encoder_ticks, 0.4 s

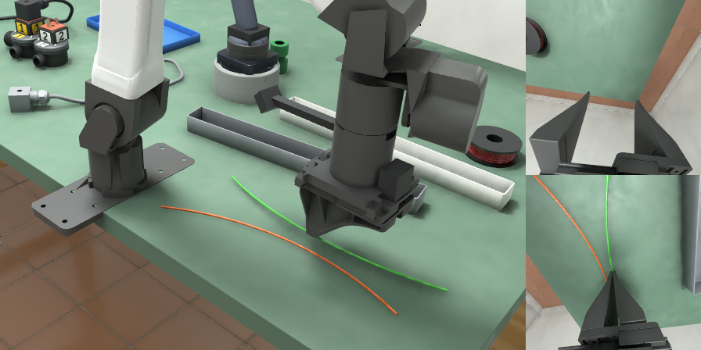R joints 14 8 120 52 90 15, 296 -227 841, 1 1 -100, 1 100 1, 2. L joints 2 22 74 81 93 3, 400 296 959, 6 4 -100, -2 100 4, 75. Camera 590 -696 1264, -52 66 -55, 76 64 5
2212,2137,3408,2641,3070,2218,2,2066,2297,2887,2967,3101,2078,75

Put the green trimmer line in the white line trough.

2281,2113,3286,2761,3070,2267,2,2066,2297,2887,2967,3101,2078,75
